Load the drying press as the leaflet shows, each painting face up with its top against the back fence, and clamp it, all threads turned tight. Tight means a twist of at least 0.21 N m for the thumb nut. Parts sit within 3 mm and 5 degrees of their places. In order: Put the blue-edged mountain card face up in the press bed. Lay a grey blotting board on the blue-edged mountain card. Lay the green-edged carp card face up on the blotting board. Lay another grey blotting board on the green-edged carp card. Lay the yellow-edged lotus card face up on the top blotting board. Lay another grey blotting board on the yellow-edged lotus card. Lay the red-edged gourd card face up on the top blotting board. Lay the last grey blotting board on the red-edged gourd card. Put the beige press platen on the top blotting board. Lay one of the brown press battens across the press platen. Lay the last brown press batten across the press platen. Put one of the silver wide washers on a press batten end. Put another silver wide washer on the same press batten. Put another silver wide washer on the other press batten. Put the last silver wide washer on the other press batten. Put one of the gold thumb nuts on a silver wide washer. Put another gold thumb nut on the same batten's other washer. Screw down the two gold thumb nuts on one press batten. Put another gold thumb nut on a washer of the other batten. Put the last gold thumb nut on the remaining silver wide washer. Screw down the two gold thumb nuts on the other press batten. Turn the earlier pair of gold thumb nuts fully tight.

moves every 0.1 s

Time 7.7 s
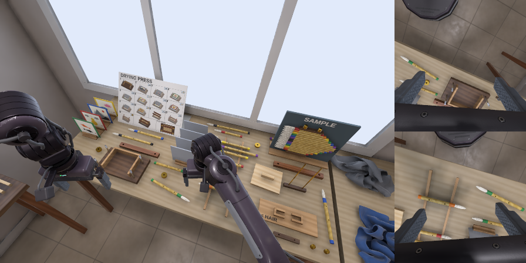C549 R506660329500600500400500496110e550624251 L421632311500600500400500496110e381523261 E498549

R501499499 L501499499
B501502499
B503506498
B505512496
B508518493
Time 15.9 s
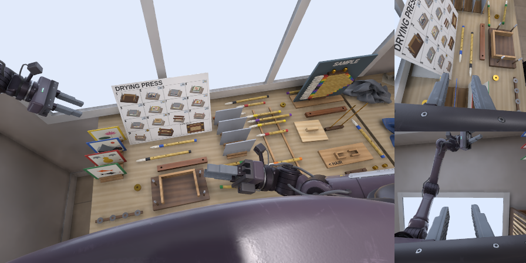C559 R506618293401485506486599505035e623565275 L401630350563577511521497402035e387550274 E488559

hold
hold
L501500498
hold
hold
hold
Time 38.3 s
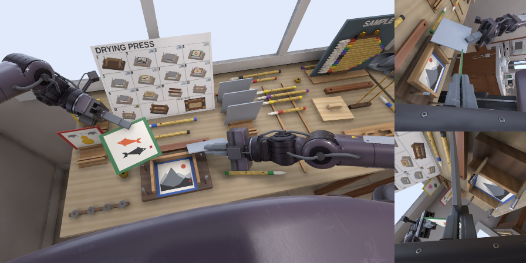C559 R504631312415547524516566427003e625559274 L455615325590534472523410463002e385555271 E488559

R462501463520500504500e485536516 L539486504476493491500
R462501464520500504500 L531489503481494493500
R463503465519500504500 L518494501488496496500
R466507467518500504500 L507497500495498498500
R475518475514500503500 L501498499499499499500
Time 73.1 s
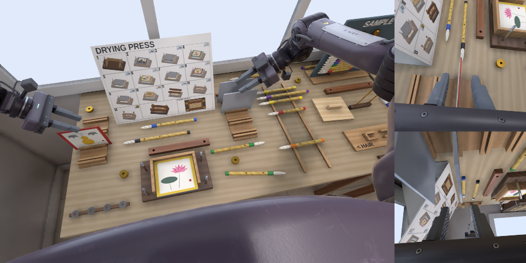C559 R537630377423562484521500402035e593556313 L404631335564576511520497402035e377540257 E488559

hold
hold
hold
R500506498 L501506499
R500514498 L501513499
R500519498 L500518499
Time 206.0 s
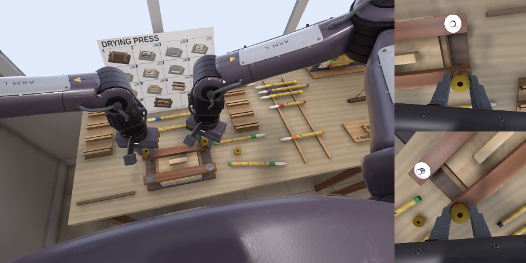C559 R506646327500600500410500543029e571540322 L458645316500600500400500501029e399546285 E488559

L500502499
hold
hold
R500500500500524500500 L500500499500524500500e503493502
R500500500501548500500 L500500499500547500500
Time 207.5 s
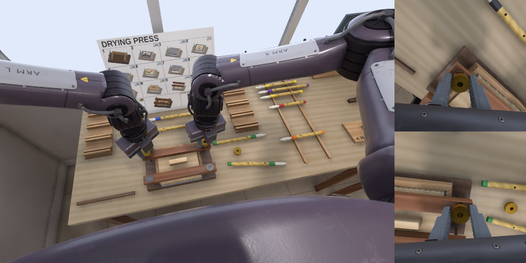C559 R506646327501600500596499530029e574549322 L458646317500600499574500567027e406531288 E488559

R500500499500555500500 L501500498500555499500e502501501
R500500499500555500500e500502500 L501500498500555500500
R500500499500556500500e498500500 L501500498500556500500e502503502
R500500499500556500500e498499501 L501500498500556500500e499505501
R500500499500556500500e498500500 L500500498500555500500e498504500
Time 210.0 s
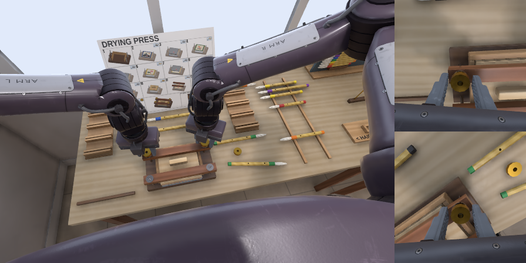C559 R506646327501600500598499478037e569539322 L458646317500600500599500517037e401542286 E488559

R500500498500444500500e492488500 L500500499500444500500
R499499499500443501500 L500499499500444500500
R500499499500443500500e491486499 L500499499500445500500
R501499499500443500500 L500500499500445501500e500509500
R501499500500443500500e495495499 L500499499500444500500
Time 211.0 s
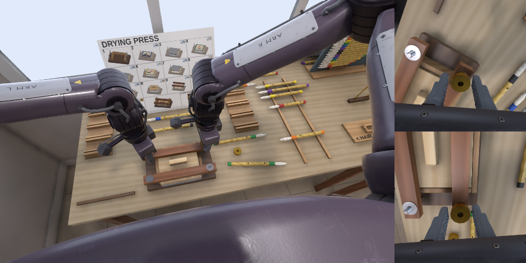C559 R506646327500600500461500592037e565531322 L458646317500600500432500574037e398550284 E488559

R499498499500443500500 L500499499500445500500e501499501
R501500498500443500500e494494499 L500500499499444500500e502498502
R500499500500447500481 L501498500500448500481
R500499499500468500500 L501499499500468500500
R501499499500489500500
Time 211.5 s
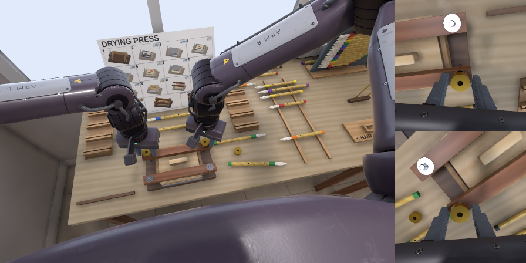C559 R506646327500600500406500533037e562527321 L458646317500600500400500501037e398551284 E488559

hold
hold
hold
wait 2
R500499499500524500500 L500500499500524500500e501494501
R500499499500548500500 L500500499500547500500
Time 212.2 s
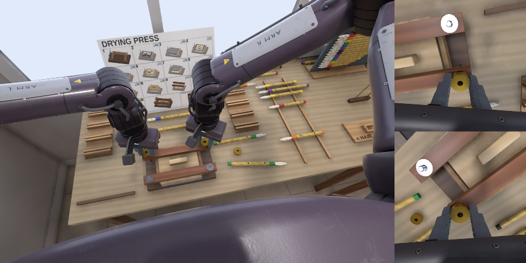C559 R507646327500600500411500546029e563528321 L459646317500600500401500516027e398550285 E488559

R500499499500555500500 L500500499500554500500
R500499499500555500500 L500500499500555500500e503489503
R500499499500556500500 L500500499500556500500
R500500499500556500500 L500500499500556500500e506487504
R500500499500555500500 L500500499500556500500
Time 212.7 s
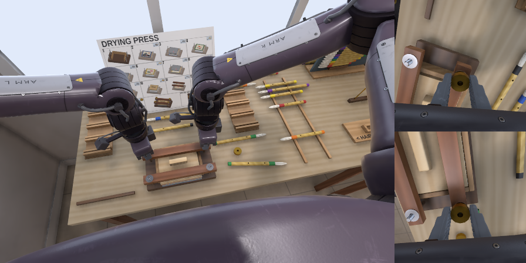C559 R506646327500600500498500600029e568537322 L458646317500600500465500594027e400544286 E488559

R500500499500555500500 L500500499500556500500
R500500499500556500500e505512500 L500500499500556500500e508487504
R500500499500556500500 L500500498500556500500
R500500499500556500500 L500500498500555500500
R500500499500556500500 L500500498500555500500e508487503
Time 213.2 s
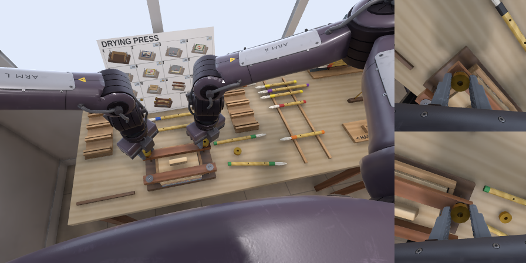C559 R506646327500600499586500550029e572544322 L458646317500600500566500575027e403537287 E488559

R500500499500556500500 L500500498500556500500
R500500499500555500500e502511501 L500500498500556500500
R500500499500556500500 L500500498500556500500
R500500499500556500500 L500500498500556500500e505497502
R500500499500556499500e499505500 L500500498500556500500e501501501
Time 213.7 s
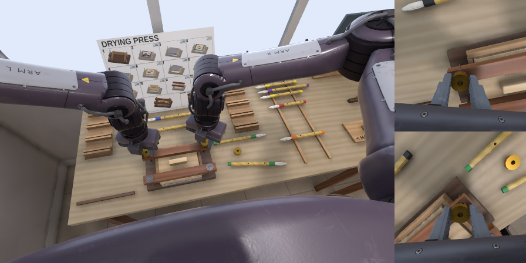C559 R506646327499600500585500448029e575550322 L458646317500600500597500478027e407530288 E488559

R500500499500555499500e497498501 L500500498500555500500e501501501
R500500499500555500500 L500500498500556500500e498504500
R500500499500556500500e497498501 L500500498500556500500
R500500499500556500500 L500500498500555500500e502501501
R500500499500552500510 L499500498500552500510e499502500
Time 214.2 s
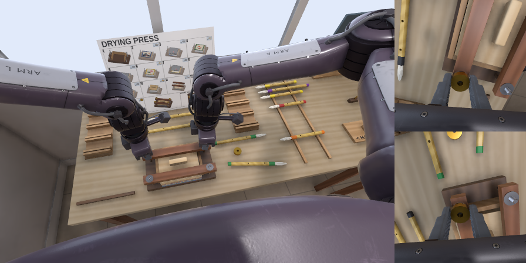C559 R506646327500600500506500400029e574550322 L458646317500600500538500407027e407530288 E488559

R500500499500532500508 L499500498500532500500
R500500499500511500500 L499500499500511501500
hold
R500499499500496500500 L500499500500496500500
R500499499500475500500 L501499499500476499500
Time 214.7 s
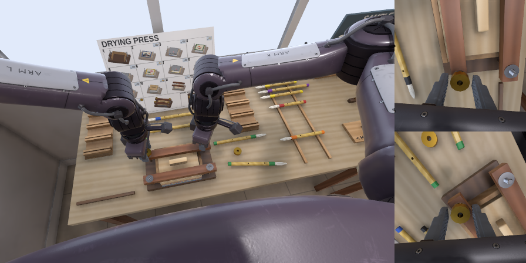C559 R506646327500600500469500405037e575552322 L458646317500600500501500400037e407530288 E488559

R500499499500454500500e494490502 L500499499500454500500
R500499499500445500500 L500499499500446500500
R500499499500443500500 L500499499500445500500
R500499498500443500500e494488501 L500500499500444500500
R500499499500443500500 L500500499500444500500e496513499
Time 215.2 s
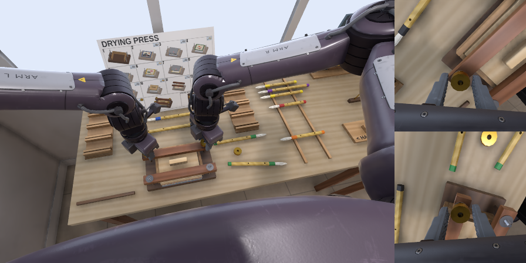C559 R506645327500600500564500423037e573544322 L458645317500600500584500446037e402537287 E488559

R500499499500443500500 L500499498500445500500
R500499499500443501500 L500498500501445501500
R501500499500443500500 L500501498500444501500
R500499500500443500500 L501499499500444500500
R500500499500443500500 L500500499500444500500e496512498
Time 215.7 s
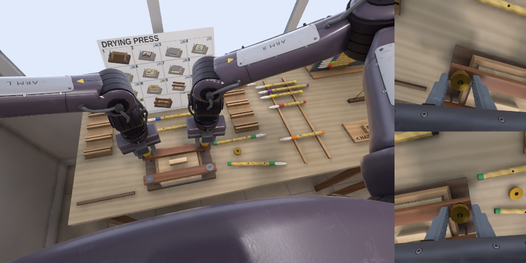C559 R506646327500600499598500522037e569539322 L458646317500600500588500548037e399546286 E488559

R500499499500443501500e492485499 L500500499500445500500
R500499499500443501500 L500499499500445500500
R500499499500443500500 L501499499500444500500
R500499499500443500500 L500500499500444500500e501500501
R500499499500443500500e496496500 L500500499500445500500
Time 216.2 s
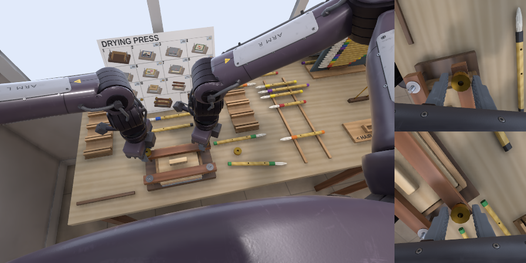C559 R506646327500600500525500597037e565530322 L458646317500600500500500600037e398550285 E488559

R501499499500443500500e502504501 L501499499500445500500
R501500499500443501500 L501499499500444500500e501499501
R501500499500444501500e500501500 L500499499500444500500
R500499499500443500500 L500499499500444500500e500502500
R500500499500443500500e493494500 L500500499500444500500e501498503
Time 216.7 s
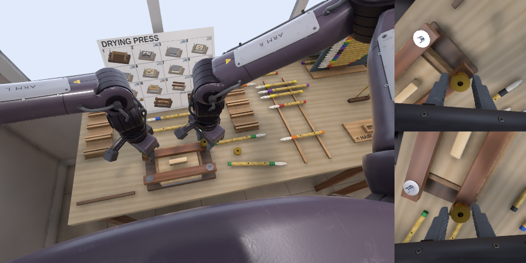C559 R506646327500600500434500575037e564530322 L458646317501600500418500557037e398550284 E488559

R500499499500447500481 L500499499500448500481
R500499499500468500500 L501499499500469500500
R501499499500489500500 L500500499500490500500
hold
hold
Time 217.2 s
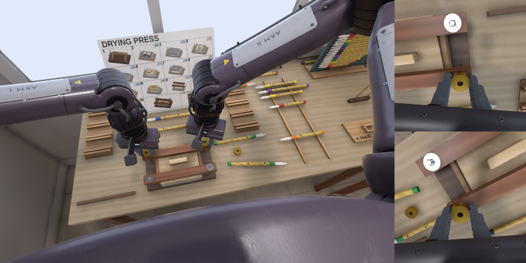C559 R506646327500600500402500521029e562527321 L458646317500600500400500501028e398551284 E488559

hold
hold
hold
R500499499501524500500 L500499499500524500500e502493502
R500500499501548500500 L500499499500547500500
R500500499500555500500 L500499499500555500500
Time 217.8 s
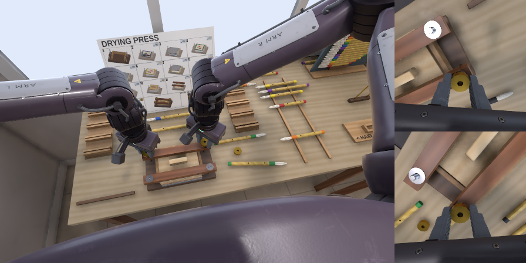C559 R506646327500600500422500563029e564530322 L458646317501600500411501545027e398549285 E488559

R500500499500555500500 L500499499500556500500e506488504
R500500499500556500500 L500499499500556500500
R500500499500556501500e507513501 L500499499500555500500
R500500499500556501500 L500499499500555500500
R500500499500555500500 L500499499500556500500e507487504
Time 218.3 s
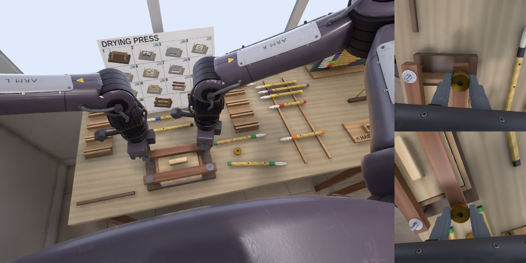C559 R506646327500600500519500598029e569538322 L458646317500600499497501600027e400542286 E488559

R500500499500555500500 L500499499500556500500
R500500499500556500500 L500499498500556500500
R500500499500556500500 L500499498501556500500e509485503
R500500499500556500500 L500499498500556500500
R500500499500556500500e503509500 L500499498500556500500
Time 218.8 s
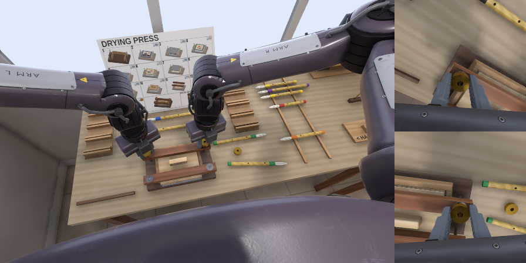C559 R506646327500600500595500531029e573546322 L458646317500600500586500550027e404534288 E488559

R500500499500556500500 L500499498500555500500
R500500499500556500500 L500499498500555500500e506496502
R500500499500555500500 L500499498500556500500
R500500499500555499500e499505500 L500499498500556500500e500502500
R500500499500556500500e496499501 L500499498500556500500
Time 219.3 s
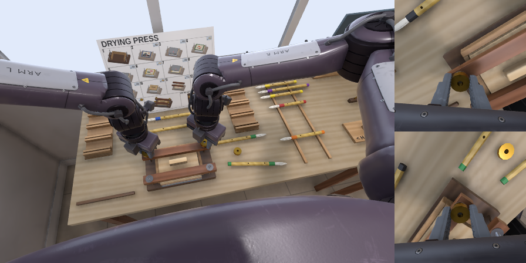C559 R506646327500600500573500431029e574550322 L458646317500600500586500449027e407531288 E488559

R500500499500556500500 L500499498500556500500e500502501
R500500499500556500500e498501500 L500499498500556500500e498503500
R500500499500556500500e497499501 L500499498500555500500e499503500
R500500499500552500510 L500499498500552500510
R500500499500532500508 L499499498500532500500
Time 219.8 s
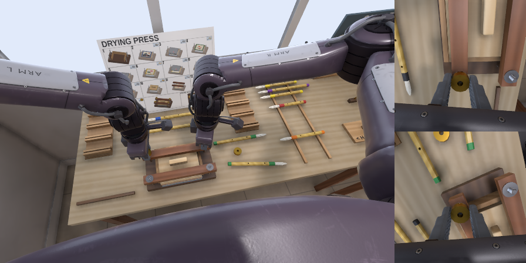C559 R506646327500600500482500402029e575551321 L458646317500600500503500400027e407530288 E488559

L499499499500511500500
L500499499
R500499499500496500500 L500499500500496500500
R500499499500476500500 L500500499500476500500
R500499499500455500500e494491502 L500500499500455500500
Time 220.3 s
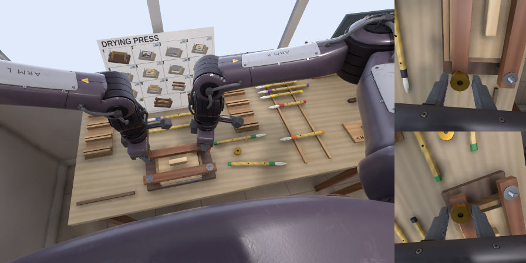C559 R506647327500600500504500400037e575551322 L458646317500600500524500403037e406531288 E488559

R500499499500446500500 L500500499500446500500
R500499499500445500500 L500499499500444500500
R500499498500444500500e494486502 L500499499500444500500
R500499499501444500500 L500499499500444500500
R500500499501445500500 L500500499501445501500
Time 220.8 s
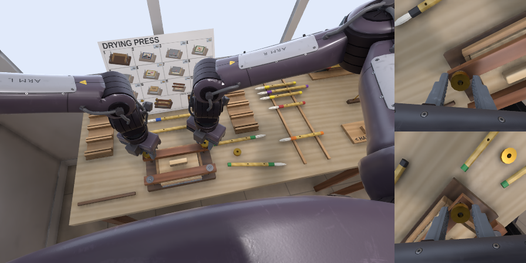C559 R506648327500600500589500455037e572546322 L458648317500600500597500475037e402540287 E488559

R500500499500445500500 L500500499500445501500
R500499499500445500500e493487500 L500499499500444500500e498512499
R500499499500445500500 L500500499500445500500
R501499499500444500500 L501499499500445500500
R501499499500444500500e491487500 L500499499500444500500
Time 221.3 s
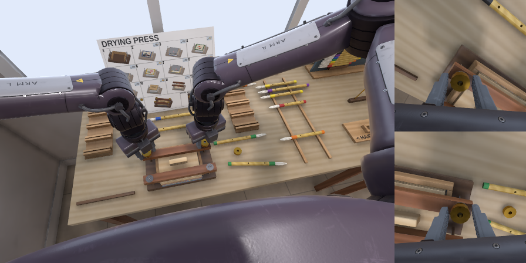C559 R506646327500600500583500556037e569538322 L458646317500600500569500573037e399546285 E488559

R500499499500444500500 L500500498500444500500
R500499499500445500500 L500500499500445500500e499510499
R500499499500445500500 L500500499500444500500
R500499500500445500500e495494499 L501499499500444500500e502500500
R501499499500445500500e499501500 L500499499500445501500
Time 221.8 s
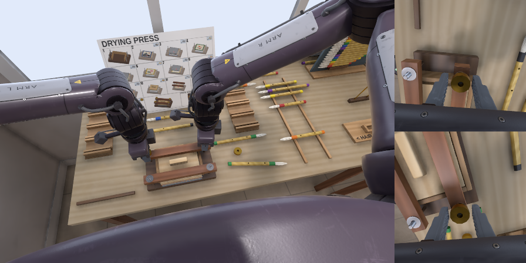C559 R506646327500600500491500600037e565531322 L458646317500600500469500595037e398550284 E488559

R501499499500444500500e500503501 L501498499500445501500e501499502
R500500499500444500500e499501501 L501499499500444500500e501499501
R500500499500445500500e498499500 L500500499500445500500
R500499499500445500500 L500500499500445500500e500502500
R500499499500448500482 L500500499500448500481e501498501
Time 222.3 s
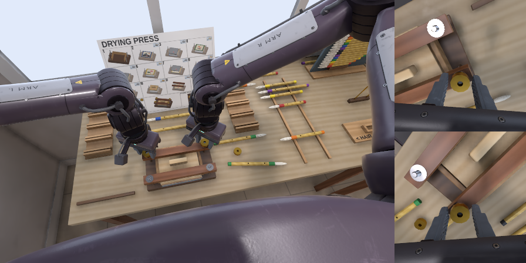C559 R506647327500600500408500540037e564530322 L458647317500600500402500519037e398551284 E488559

R501499499500468500500 L500499499500468500500
R501500499500490500500 L500499498500489500500
hold
R500499499500500500500
hold
